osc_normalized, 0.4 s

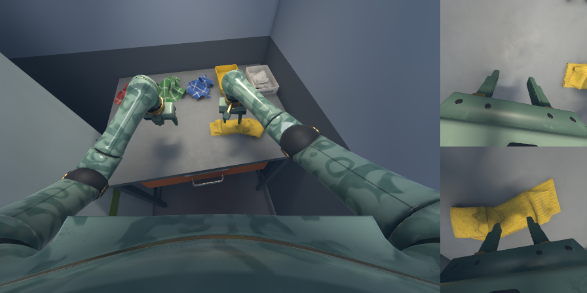R 568 -56 852, 4 -3 -100, 10 99 -3, 55. L 522 222 895, 25 1 -97, 4 -100 0, 60. Base. Head 0 60. Camera 123 0 1384, 50 0 -87, 0 -100 0

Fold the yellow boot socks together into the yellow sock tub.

[-0.041, 0.218, 0.018, 0.019, -0.042, 0.231, 0.01, 0.000, 0.000, 0.000, 0.000, 0.000, 0.000, -0.08, 0.000, 0.000, 0.000, 0.000, 0.000]
